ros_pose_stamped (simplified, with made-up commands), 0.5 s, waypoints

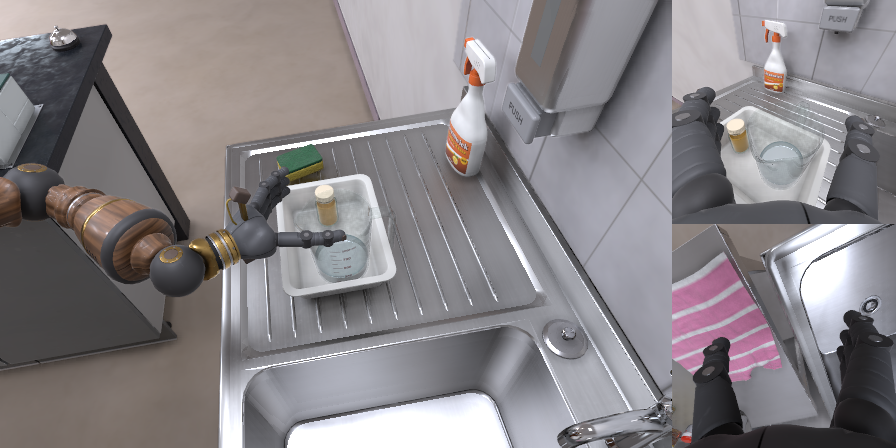R 700 -237 1114, 0 0 -100, 0 100 0, 126, tips 0 -75 145, 23 74 147, 0 74 147, -23 74 147. L 538 600 1199, 67 73 -14, 73 -68 0, 126, tips 0 83 141, 23 -81 143, 0 -81 143, -23 -81 143. Camera 710 144 1735, -17 61 -77, 98 17 -8
right_pose: {position: {x: 0.7000, y: -0.2368, z: 1.1136}, orientation: {x: 0.000, y: 1.000, z: 0.000, w: 0.000}}
right_gripper: {position: 0.1261}
right_thumb: {thumb_x: 0.0000, thumb_y: -0.0753, thumb_z: 0.1451}
right_index: {index_x: 0.0230, index_y: 0.0736, index_z: 0.1467}
right_middle: {middle_x: 0.0000, middle_y: 0.0736, middle_z: 0.1467}
right_ring: {ring_x: -0.0230, ring_y: 0.0736, ring_z: 0.1467}
left_pose: {position: {x: 0.5379, y: 0.5995, z: 1.1987}, orientation: {x: -0.692, y: -0.304, z: -0.601, w: 0.260}}
left_gripper: {position: 0.1261}
left_thumb: {thumb_x: 0.0000, thumb_y: 0.0829, thumb_z: 0.1410}
left_index: {index_x: 0.0230, index_y: -0.0811, index_z: 0.1427}
left_middle: {middle_x: 0.0000, middle_y: -0.0811, middle_z: 0.1427}
left_ring: {ring_x: -0.0230, ring_y: -0.0811, ring_z: 0.1427}

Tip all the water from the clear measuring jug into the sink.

right_pose: {position: {x: 0.6999, y: -0.2366, z: 1.1137}, orientation: {x: 0.000, y: 1.000, z: 0.000, w: 0.000}}
left_pose: {position: {x: 0.5483, y: 0.6085, z: 1.1354}, orientation: {x: -0.711, y: -0.256, z: -0.618, w: 0.219}}
left_thumb: {thumb_x: 0.0000, thumb_y: 0.0828, thumb_z: 0.1410}
left_index: {index_x: 0.0230, index_y: -0.0812, index_z: 0.1430}
left_middle: {middle_x: 0.0000, middle_y: -0.0812, middle_z: 0.1430}
left_ring: {ring_x: -0.0230, ring_y: -0.0812, ring_z: 0.1430}
